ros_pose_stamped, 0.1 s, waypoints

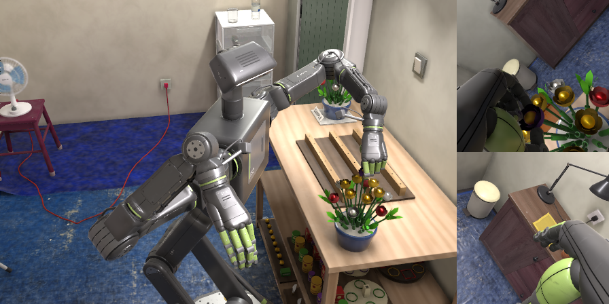R 200 -461 433, -1 0 -100, 82 -57 0, 96, tips 15 -12 123, 21 106 124, 4 106 125, -13 107 122, -28 104 102. L 416 121 280, 1 1 -100, -23 97 1, 15, tips 17 -24 106, 17 -66 108, 7 -43 73, -10 -40 65, -22 -39 58. Base. Camera 472 -1177 1149, -31 79 -53, 93 36 -2
right_pose: {position: {x: 0.2001, y: -0.4606, z: 0.4333}, orientation: {x: 0.885, y: 0.466, z: -0.004, w: 0.000}}
right_gripper: {position: 0.0960}
right_thumb: {thumb_x: 0.0150, thumb_y: -0.0120, thumb_z: 0.1231}
right_index: {index_x: 0.0211, index_y: 0.1057, index_z: 0.1242}
right_middle: {middle_x: 0.0040, middle_y: 0.1063, middle_z: 0.1253}
right_ring: {ring_x: -0.0125, ring_y: 0.1067, ring_z: 0.1216}
right_little: {little_x: -0.0281, little_y: 0.1044, little_z: 0.1022}
left_pose: {position: {x: 0.4160, y: 0.1213, z: 0.2800}, orientation: {x: -0.115, y: 0.993, z: 0.005, w: 0.006}}
left_gripper: {position: 0.0152}
left_thumb: {thumb_x: 0.0172, thumb_y: -0.0242, thumb_z: 0.1065}
left_index: {index_x: 0.0174, index_y: -0.0656, index_z: 0.1079}
left_middle: {middle_x: 0.0065, middle_y: -0.0432, middle_z: 0.0731}
left_ring: {ring_x: -0.0095, ring_y: -0.0400, ring_z: 0.0646}
left_little: {little_x: -0.0217, little_y: -0.0388, little_z: 0.0583}
base: {forward: 0.0000, left: 0.0000, turn_left: 0.000}

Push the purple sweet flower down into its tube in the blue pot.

right_pose: {position: {x: 0.1999, y: -0.4602, z: 0.4334}, orientation: {x: 0.884, y: 0.467, z: -0.005, w: 0.000}}
right_thumb: {thumb_x: 0.0149, thumb_y: -0.0120, thumb_z: 0.1231}
left_pose: {position: {x: 0.4156, y: 0.1214, z: 0.2734}, orientation: {x: -0.121, y: 0.993, z: 0.003, w: 0.007}}
left_gripper: {position: 0.0130}
left_thumb: {thumb_x: 0.0172, thumb_y: -0.0262, thumb_z: 0.1055}
left_index: {index_x: 0.0177, index_y: -0.0646, index_z: 0.1077}
left_middle: {middle_x: 0.0065, middle_y: -0.0432, middle_z: 0.0711}
left_ring: {ring_x: -0.0095, ring_y: -0.0410, ring_z: 0.0626}
left_little: {little_x: -0.0207, little_y: -0.0398, little_z: 0.0573}
base: {forward: -0.0002, left: 0.0003, turn_left: 0.000}
